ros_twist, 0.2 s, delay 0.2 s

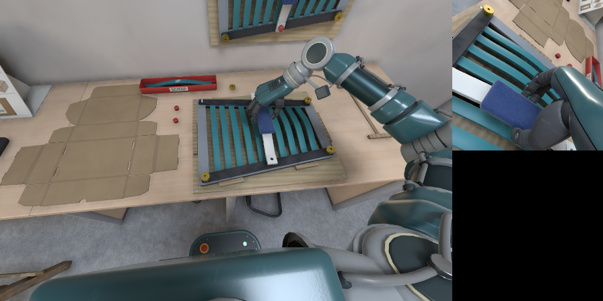R 487 -174 90, -1 0 -100, -2 100 0, 45, tips 16 16 124, 24 75 125, 6 75 125, -10 43 56, -22 42 51. Base. Head -6 60. Camera 119 -11 533, 49 -5 -87, -10 -100 0

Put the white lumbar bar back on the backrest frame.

twist: {linear: {x: 0.000, y: 0.000, z: -0.008}, angular: {x: 0.00, y: 0.00, z: 0.02}}
gripper: {position: 0.030}
thumb: {thumb_x: 0.000, thumb_y: 0.000, thumb_z: 0.000}
index: {index_x: 0.000, index_y: 0.000, index_z: 0.000}
middle: {middle_x: 0.000, middle_y: 0.000, middle_z: 0.000}
ring: {ring_x: 0.000, ring_y: 0.000, ring_z: 0.000}
little: {little_x: 0.000, little_y: 0.000, little_z: 0.000}
cmd_vel: {linear: {x: 0.000, y: 0.000}, angular: {z: 0.00}}
head: {pan: 0.00, tilt: 0.00}
